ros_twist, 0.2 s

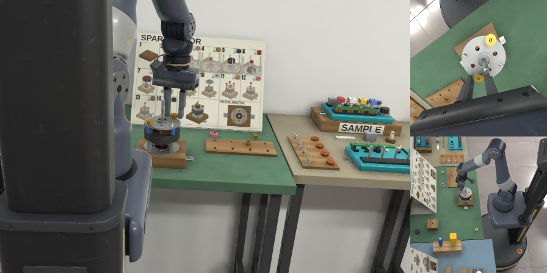R 358 -152 121, 0 0 -100, 28 96 0, 26. Base. Camera -681 -148 491, 92 -8 -38, -6 -100 7

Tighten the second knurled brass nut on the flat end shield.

twist: {linear: {x: 0.002, y: 0.001, z: -0.002}, angular: {x: 0.00, y: 0.00, z: 0.17}}
gripper: {position: 0.033}
cmd_vel: {linear: {x: 0.000, y: 0.000}, angular: {z: 0.00}}
